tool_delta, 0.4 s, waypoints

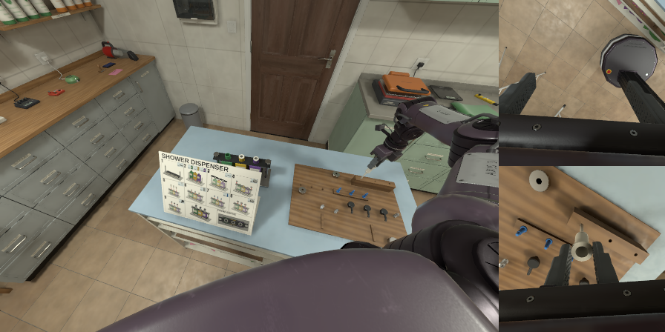R 558 584 461, 0 100 1, 94 -1 35, 25. L -542 293 39, 0 100 0, 95 0 30, 110. Base. Head -17 52. Camera 751, 0 79 61, 100 0 0

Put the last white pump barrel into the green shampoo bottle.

R500500455500500500476 L500500500 B500500500 E501500
